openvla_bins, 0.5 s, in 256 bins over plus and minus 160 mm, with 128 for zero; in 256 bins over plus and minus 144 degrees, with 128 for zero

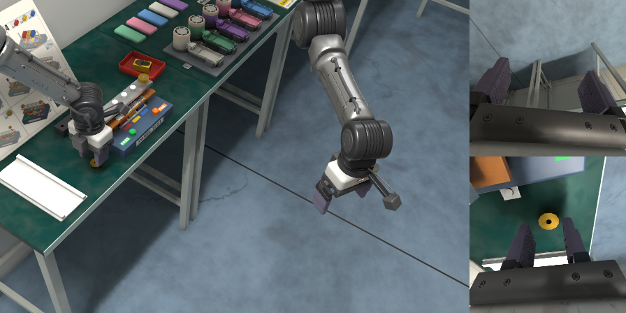R -353 -6 1249, -12 65 75, 85 45 -26, 40. L 220 83 1044, -12 65 75, -87 29 -39, 94. Base. Camera 1022, 12 -65 -75

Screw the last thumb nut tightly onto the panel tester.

126 143 146 128 128 128 43 128 128 128 128 128 128 255 128 128 128
